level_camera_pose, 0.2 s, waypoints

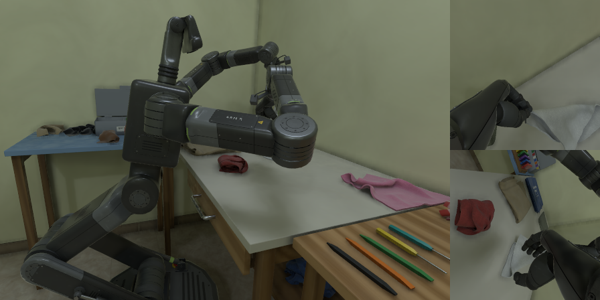R 178 161 945, 41 88 25, -53 0 85, 47, tips 15 16 125, 21 78 126, 4 78 126, -12 78 122, -28 81 109. L 264 80 1188, -6 100 4, -86 -4 -51, 0, tips 14 -45 123, 21 -49 125, 4 -48 125, -13 -47 122, -28 -49 110. Base. Camera 1139, 1 26 96, 100 -4 0
R544540486541588525447500585047t500500500i500500500m500500500r500500500l500500500 L566520547494600504414496449000t500500500i500500500m500500500r500500500l500500500 B500500500

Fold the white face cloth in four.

R543540484546584528448500586047 L568515542493600504414496449000t506472485i497518491m501507496
